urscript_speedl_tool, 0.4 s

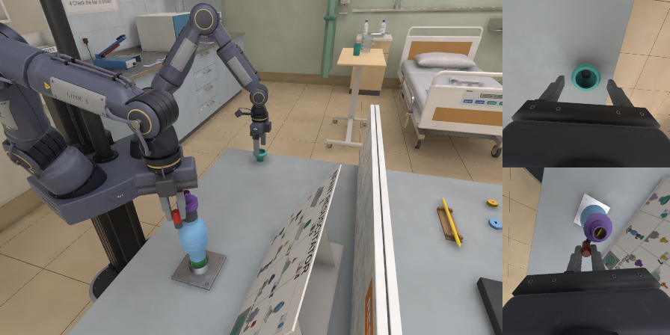R -173 394 454, 0 100 1, 98 0 19, 17. L 18 560 1051, 0 100 0, 32 0 95, 82. Base. Camera 625, -2 53 85, 100 3 0

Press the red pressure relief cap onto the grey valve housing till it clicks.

speedl(in_tool([0.002, -0.001, -0.004, 0.00, 0.00, 0.00]), a=5) # right
rq_move(255) # right
speedl(in_tool([0.000, 0.000, 0.007, 0.00, 0.00, 0.00]), a=5) # left
rq_move(64) # left
set_base([0.000, 0.000, 0.000])
